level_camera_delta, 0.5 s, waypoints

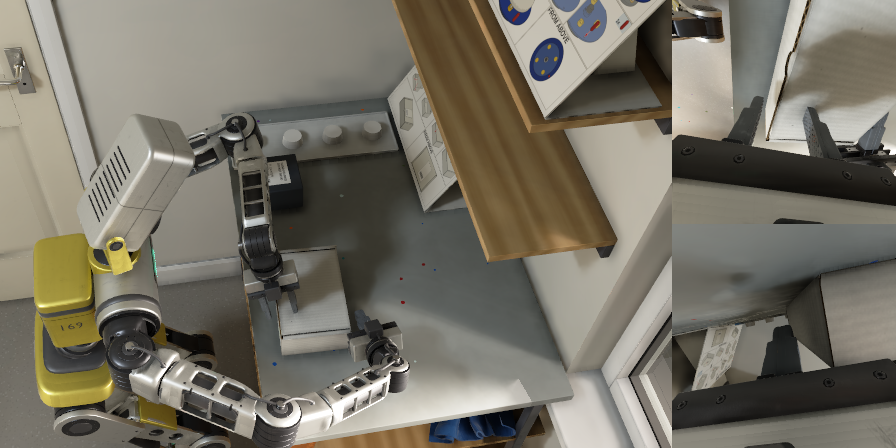R 120 1588 974, -29 38 88, -95 0 -31, 0. L -58 1551 964, 21 96 -18, 97 -18 18, 48. Base. Camera 2433, 3 79 61, 100 -4 0

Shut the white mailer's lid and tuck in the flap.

R500493500 L497501503500500501501 B500500500
